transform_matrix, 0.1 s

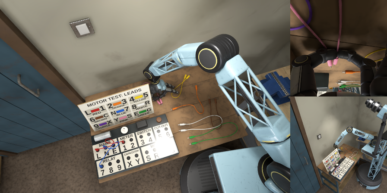R 624 378 4, -23 -14 -96, 30 -95 7, 0, tips 0 -15 156, 30 121 160, 0 5 160, -30 121 160. Camera 108 483 1172, 42 0 -91, -14 -99 -6
matrix: 0.924 0.303 -0.233 0.624 0.276 -0.950 -0.143 0.378 -0.265 0.068 -0.962 0.004; gripper: 0.000; thumb: 0.000 -0.015 0.156; index: 0.030 0.121 0.160; middle: 0.000 0.005 0.160; ring: -0.030 0.121 0.160

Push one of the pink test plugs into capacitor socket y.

matrix: 0.923 0.303 -0.236 0.624 0.273 -0.950 -0.150 0.376 -0.270 0.074 -0.960 0.000; thumb: 0.000 -0.003 0.151; index: 0.030 0.113 0.166; middle: 0.000 -0.015 0.146; ring: -0.030 0.113 0.166
